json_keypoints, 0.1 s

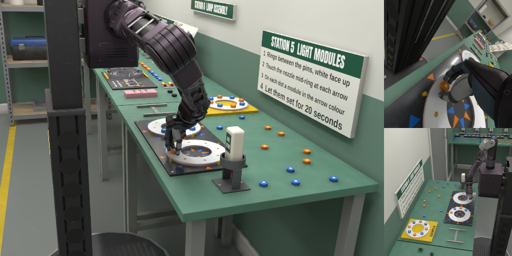R 190 -220 810, 0 0 -100, -17 98 0, 25, tips 12 20 104, 20 58 105, 5 58 105, -8 35 47, -18 35 42. Base. Camera -170 -1339 1303, 33 88 -34, 94 -34 4
{"arm": {"points": [190.1, -219.4, 929.8, 194.2, -242.0, 809.8, 186.2, -197.3, 809.7], "thumb": [12.0, 20.1, 104.4], "index": [20.3, 58.0, 105.0], "middle": [4.7, 58.1, 105.2], "ring": [-8.3, 35.2, 46.8], "little": [-18.2, 34.9, 42.5]}, "base": [0.0, 0.0, 0.000]}

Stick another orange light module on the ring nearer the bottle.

{"arm": {"points": [190.1, -219.5, 931.6, 195.7, -250.9, 811.6, 184.7, -188.6, 811.5], "thumb": [12.1, 10.7, 104.4], "index": [20.4, 67.2, 105.0], "middle": [4.7, 67.4, 105.2], "ring": [-8.3, 34.2, 51.5], "little": [-18.2, 33.2, 47.1]}, "base": [-0.1, 0.0, 0.000]}
